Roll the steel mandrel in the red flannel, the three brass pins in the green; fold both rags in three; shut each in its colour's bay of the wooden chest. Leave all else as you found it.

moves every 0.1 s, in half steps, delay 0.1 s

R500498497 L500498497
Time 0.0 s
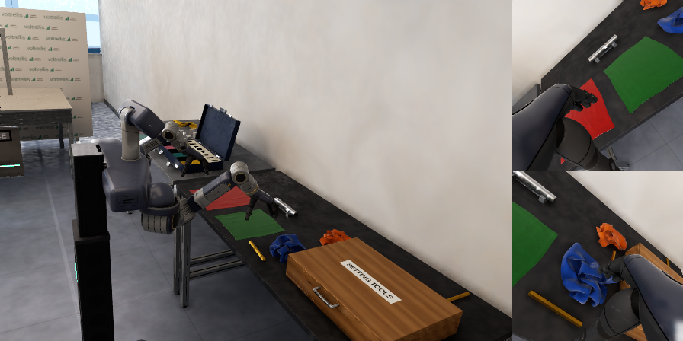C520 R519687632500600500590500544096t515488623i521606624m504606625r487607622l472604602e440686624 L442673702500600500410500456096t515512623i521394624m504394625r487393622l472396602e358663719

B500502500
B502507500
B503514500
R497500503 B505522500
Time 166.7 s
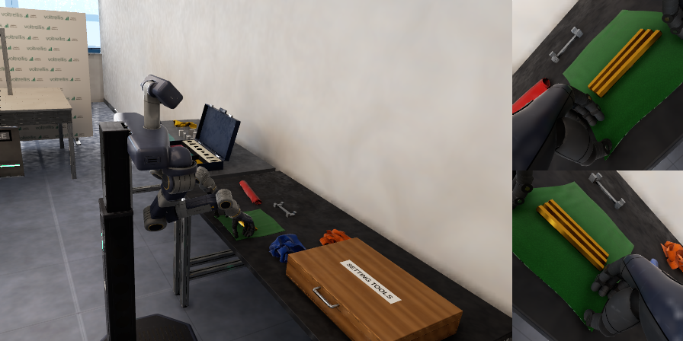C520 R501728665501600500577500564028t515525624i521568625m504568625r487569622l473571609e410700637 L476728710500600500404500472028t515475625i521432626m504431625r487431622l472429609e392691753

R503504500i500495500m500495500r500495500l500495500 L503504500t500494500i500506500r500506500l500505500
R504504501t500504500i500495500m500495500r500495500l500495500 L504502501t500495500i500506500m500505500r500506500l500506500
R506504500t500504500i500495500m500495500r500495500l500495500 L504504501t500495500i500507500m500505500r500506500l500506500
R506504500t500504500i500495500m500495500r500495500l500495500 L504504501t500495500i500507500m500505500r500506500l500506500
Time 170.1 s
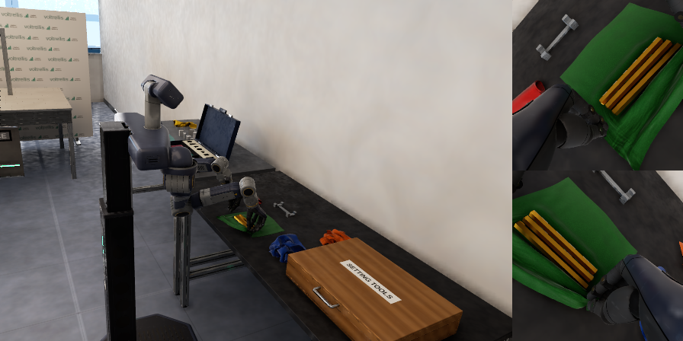C520 R513722671475596487572528563000t515540624i521551626m502546625r487547622l473549609e438690659 L487722715475596487408472474000t514456625i521449626m505451626r487451622l472450609e413684756

R522498511490500518500 L523498510490500518500t501498498i500502499m499499499
R522500511490500518500 L522498511491500516500t501497498m500500499
R523502510493500517500 L522500511491500516500t501498499
R523502510493500517500 L523502510491500519500t501496498i500502499
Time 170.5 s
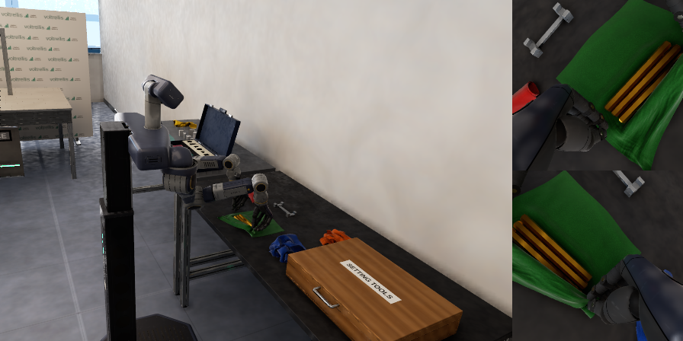C520 R517722674462590479567543561000t515541624i521551626m502546625r487547622l473549609e449684663 L492722718462590480413458477000t514457624i522449626m504450625r487450622l472447610e421681756

R522504511490500518500 L523504510491500519500
R522504511490500518500 L523504510491500516500
R523504510491500516500 L523506510491500516500
R525506511492500515500 L525504511492500515500
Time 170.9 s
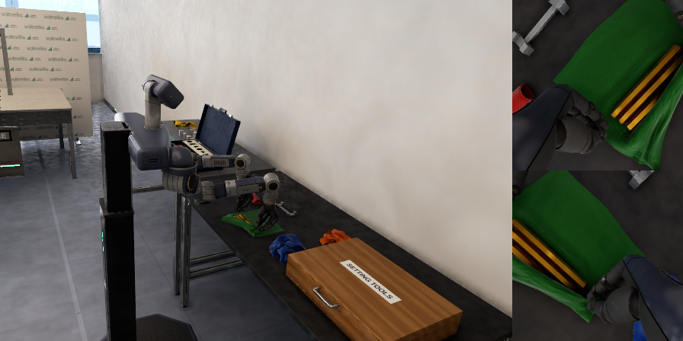C520 R522722676449582472560556557000t515541624i521551626m502547625r487547622l473549609e461678664 L497722721449582473420444480000t514457624i522449625m504450625r487450622l472447610e430677754

R525508511494500513500 L525506511492500515500
R520506510495500509500 L520506510494500510500
R513504506496500507500 L513506506496500507500
R506500502 L506502502
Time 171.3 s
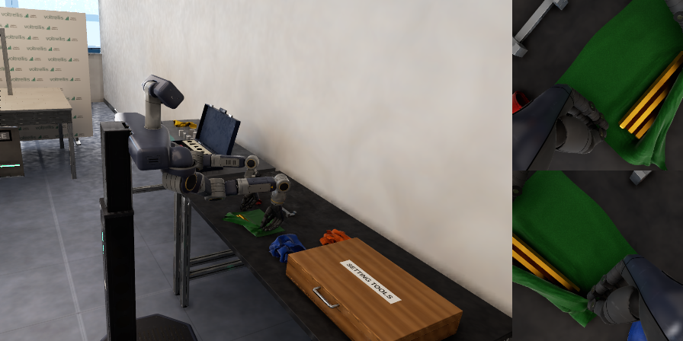C520 R527724679442575468554565554000t515541624i521551626m502547625r487547622l473549609e470674663 L502724723441575469426435484000t514457624i522449625m504450625r487450622l472447610e436674751

L500498500
Lt500497499
hold
Li500501500r500499500l500499500
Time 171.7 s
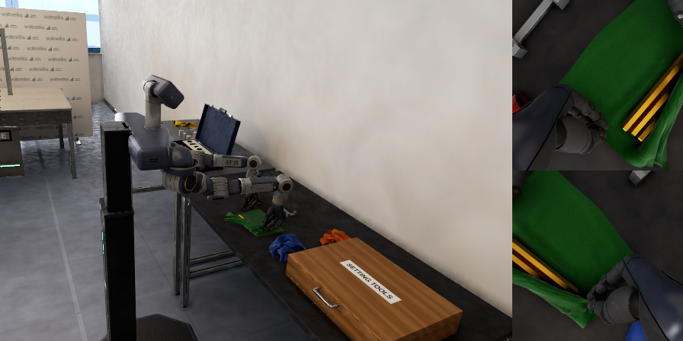C520 R527724679441574468554565554000t515541624i521551626m502547625r487547622l473549609e471674663 L503724724441574469426434484000t514457624i522449625m504450625r487450622l472447610e437674751

L496492496502500494500t500504500i500495501m500494501r500493500l499494500e495494509
L490480491506500490500t500517501i501483502m499483501r500484501l499485501
L482470490509498484500t501523501i501478501m500479502r500481500l499479500
L477466487511498478500t500522500i499481500m500480500r500481500l500485500
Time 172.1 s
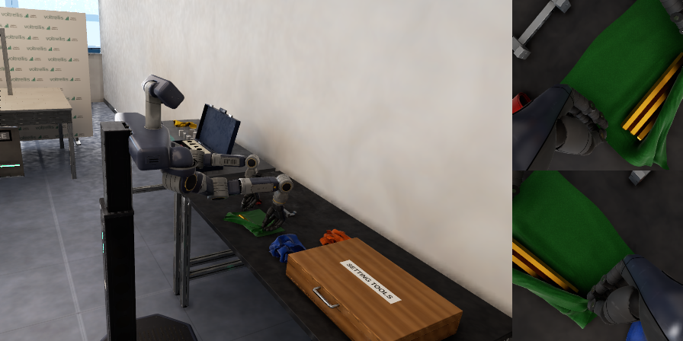C520 R528724679441574468554565554000t515541624i521551626m502547625r487547622l473549609e471674663 L502721723445578471423439482011t514465624i523439627m503440626r487439623l471438610e433674754

L474468485513500477500t500513500i499489499l500488499
L472474483513500477500r500494499l501494499
L472484483513500477500
L471490482513500477500t501500500
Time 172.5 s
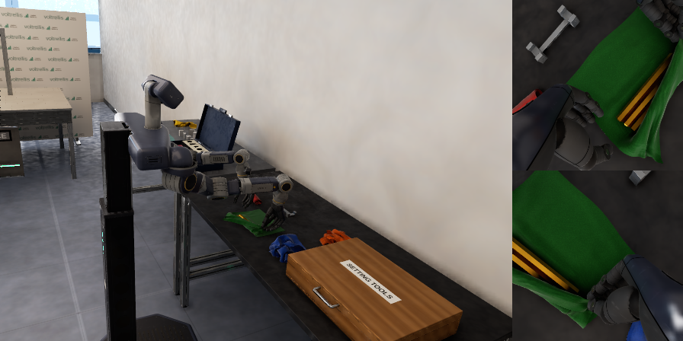C520 R527724679441574468554565554000t515541624i521551626m502547625r487547622l473549609e471674663 L497716720461590479413457476043t514483624i522424626m503425626r487425622l471423609e423677757

L469494481513500477500t501499500i499501499
L468496479513500477500e461516505
L466498478513500477500
L465498479513500477500
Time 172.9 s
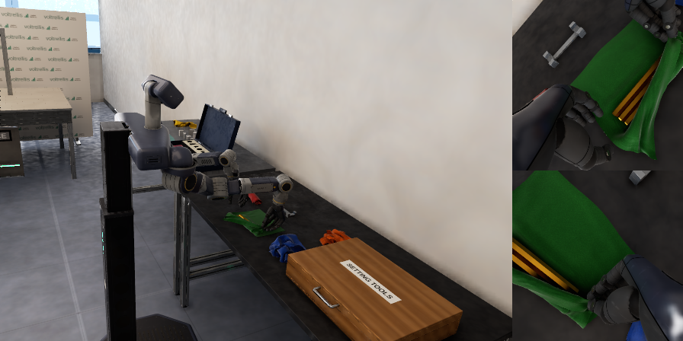C520 R527724679441574468554565554000t515541624i521551626m502547625r487547622l473549609e471674663 L491715717479597488407476473042t515482624i521425625m503424626r487425621l472422609e413682758

L463498478513500477500
L463498475513500479500
L469498481510500482500
L478498486508500488500
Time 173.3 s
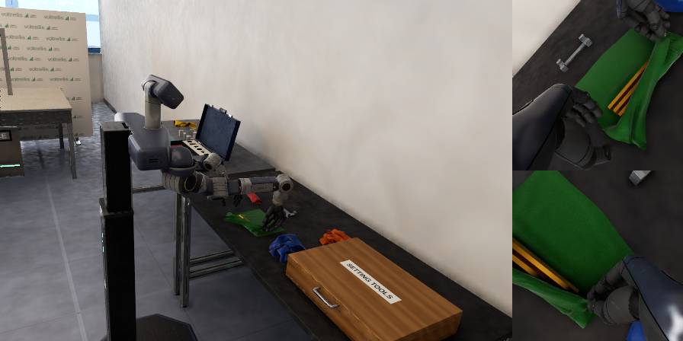C520 R527724679441574468554565554000t515541624i521551626m502547625r487547622l473549609e471674663 L484715713494600497404493471042t515482624i521425625m503424626r487425621l472422609e406685757

L488498489502500494500
L496500496
hold
hold
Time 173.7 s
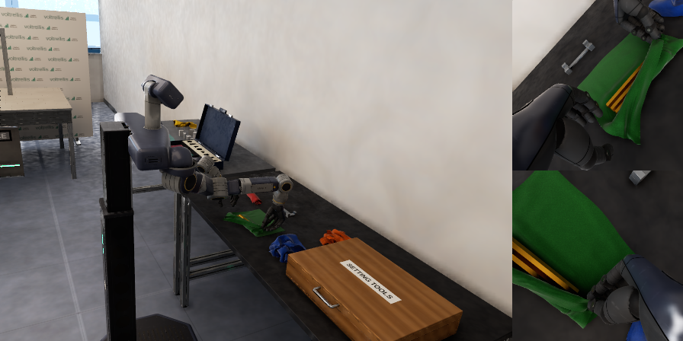C520 R528724679441574468554565554000t515541624i521551626m502547625r487547622l473549609e471674663 L482714712500600500404500471042t515482624i521425625m503424626r487425621l472422609e402687757

L500498494501494501500t500496500i500503500m501505500r500504500l501504500
L501500490503488500500t500495499i500502500m501502499
L501504487501482499500t501485497i500507499m500504499e525508487
L501506484500476500500t500497500i500501500m500501500e530510484
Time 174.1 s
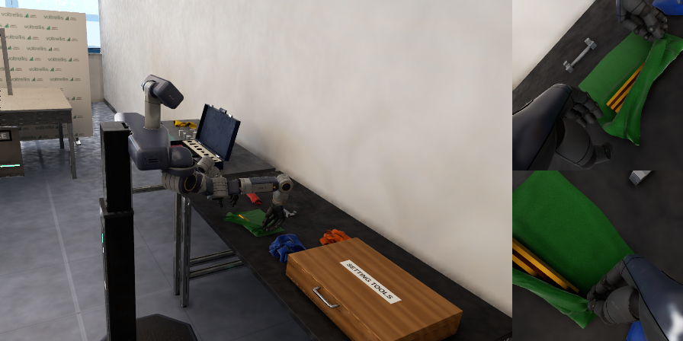C520 R528724679441574468554565554000t515541624i521551626m502547625r487547622l473549609e471674663 L482715711500600500406500465036t515478624i521427625m504427625r487428621l473426609e406688755

L502508486500472500500t501489498i500506499m500504499l500501500e533514478
L501512487500472500500t499506502i500499501m500501501e530518476
L499514489500472500500
L500516492500472500500m500499501
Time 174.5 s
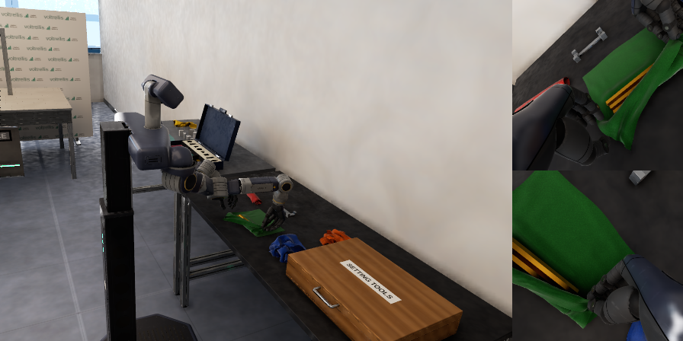C520 R528724679441574468554565554000t515541624i521551626m502547625r487547622l473549609e471674663 L482717708500600500415500447027t515472624i521431625m504430625r487428621l473427609e412692750

L501518493501472501500t500503500
L500518494501474501500
L500522497500482500500
L499524499500492500500
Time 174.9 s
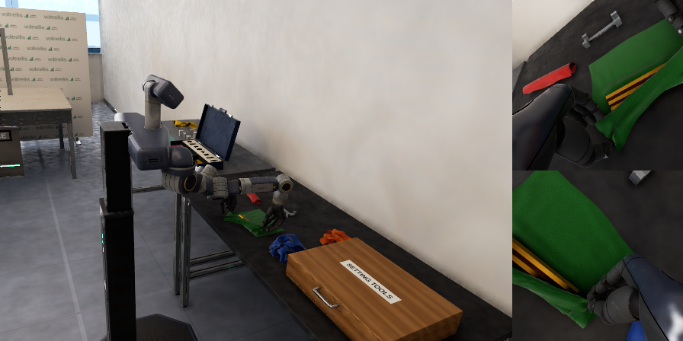C520 R528724679441574468554565554000t515541624i521551626m502547625r487547622l473549609e471674663 L483721707499600500428500431033t515477624i521430626m504429626r487428621l473427609e415696744

L499522499
L499518499
Le499498504
hold
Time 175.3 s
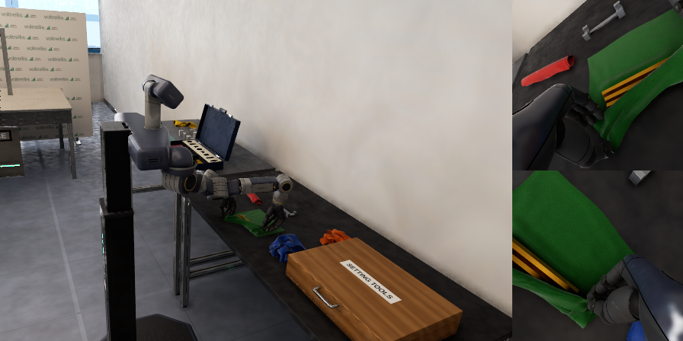C520 R527724679441574468554565554000t515541624i521551626m502547625r487547622l473549609e471674663 L483726707499600500429500429033t515477624i521430626m504429626r487428621l473427609e414697744

hold
hold
L499508499
L499514499
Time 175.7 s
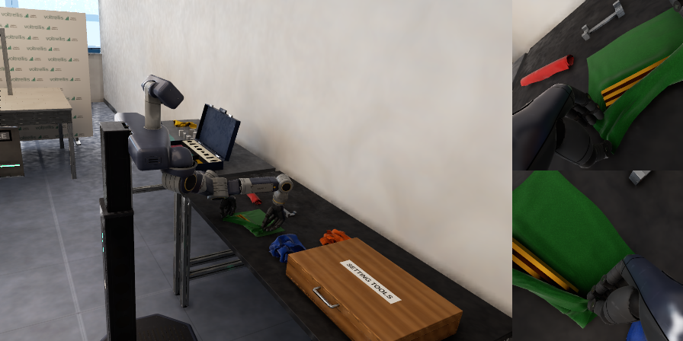C520 R528724679441574468554565554000t515541624i521551626m502547625r487547622l473549609e471674663 L483726707500600500429500429033t515477624i521430626m504429626r487428621l473427609e413697744

L499510499
hold
L499500499
hold
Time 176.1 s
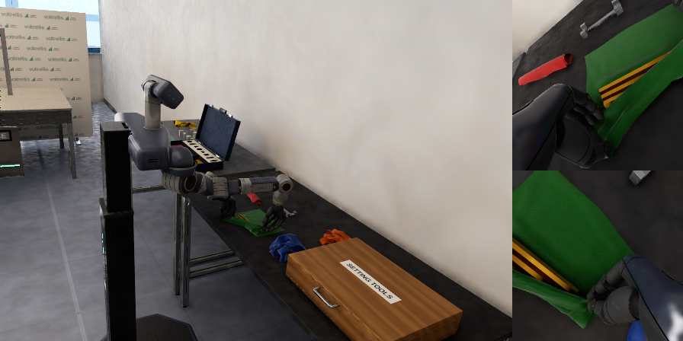C520 R528724679441574468554565554000t515541624i521551626m502547625r487547622l473549609e471674663 L482728707500600500429500429033t515477624i521430626m504429626r487428621l473427609e413697744

hold
L499500499
hold
L499502499
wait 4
Lt500495500i500505500m500505500r500504500l500505500
hold
L501502499i500506500m500505500r500504500l500505500
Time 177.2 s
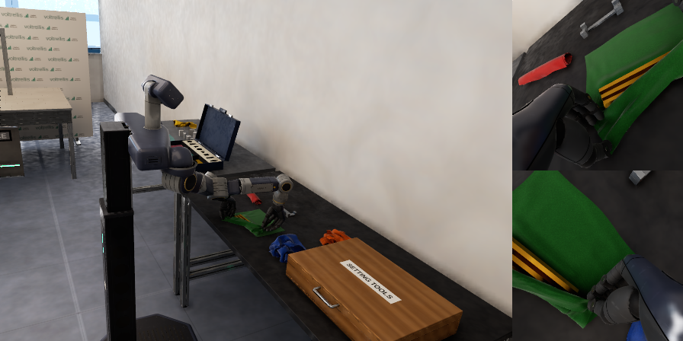C520 R528724679441574468554565554000t515541624i521551626m502547625r487547622l473549609e471674663 L483728707500600500429500429026t515474624i521433626m504433625r487431621l473430609e413697744

L503502500t500496500i500506500m500505500r500504500l500505500
Lt500496500i500505500m500505500r500504500l500505500
L500500500i500506500m500505500r500504500l500505500
L500502500t500496500i500506500m500505500r500504500l500505500
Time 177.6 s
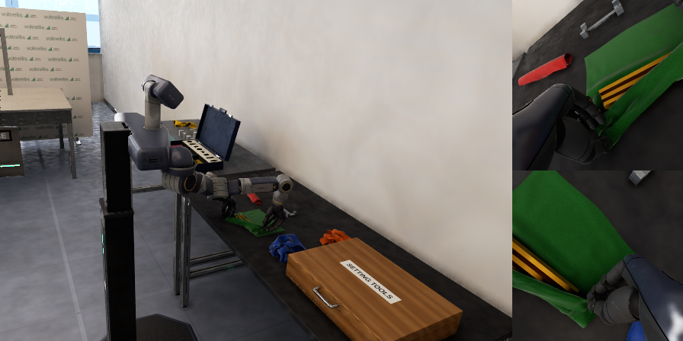C520 R528724679441574468554565554000t515541624i521551626m502547625r487547622l473549609e471674663 L483728708500600500429500429016t515470624i521439626m504439625r487436621l472436609e413697744

L500502500t500496500i500506500m500505500r500504500l500505500
L500502500t500496500i500506500m500505500r500504500l500505500
L500502500t500496500i500506500m500505500r500505500l500505500
L500502500t500496500i500506499m500505500r500505500l500505500
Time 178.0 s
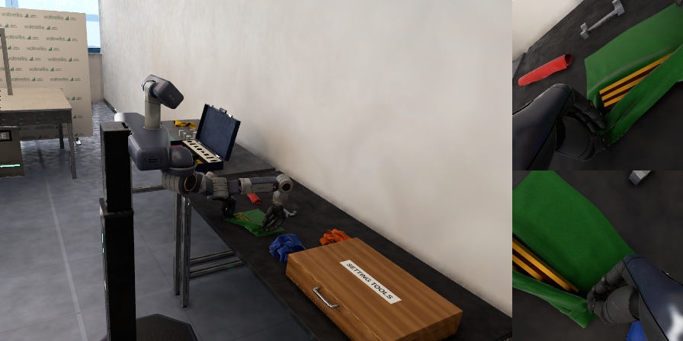C520 R527724679441574468554565554000t515541624i521551626m502547625r487547622l473549609e471674663 L483728708500600500429500429007t515466624i521445626m504444625r487440621l472441609e413697744

L500502500t500495500i500507499m500505500r500505500l500505500
Lt500495500m500505500r500505500l500505500
Lt500494500m500505500r500505500l500505500
L500502497t500493499m500505499r500505500l500504500
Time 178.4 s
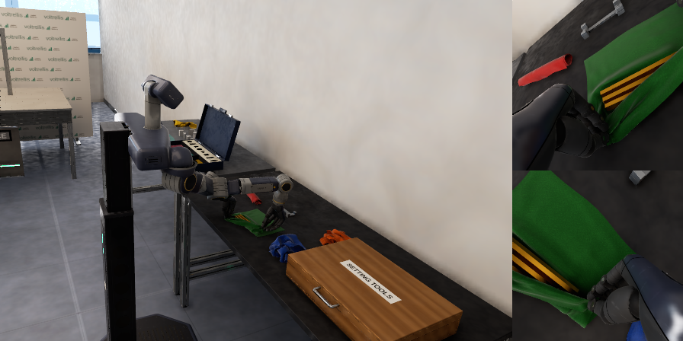C520 R527724679441574468554565554000t515541624i521551626m502547625r487547622l473549609e471674663 L484728708500600500429500429000t515464625i521451625m504449626r487446621l472447609e413697745

Lt500494499i499500500m500501500r501506500
Lt502483494i499507497m500503498
Lt503472488i498514494m501507496
Lt504465482i498518491m501509494r500501500
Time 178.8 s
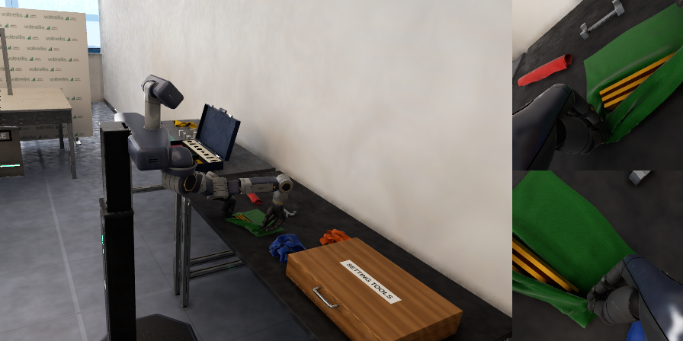C520 R527724679441574468554565554000t515541624i521551626m502547625r487547622l473549609e471674663 L484728708499600500429500429000t515459624i522452625m504451625r488453622l472451609e413697744

Lt504468484m501509495
Li495515492
hold
hold
L501494501497502503500i497518491
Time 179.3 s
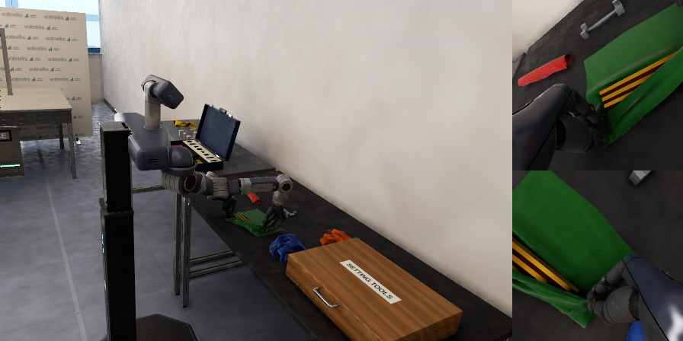C520 R527724679441574468554565554000t515541624i521551626m502547625r487547622l473549609e471674663 L484728708500600500429500429000t515456624i521451625m506451625r488453622l472451609e413697744

L504488504496506507500
L509480505495510509500
L512476508492514512500t505474485m499511494
L513478509491514513500
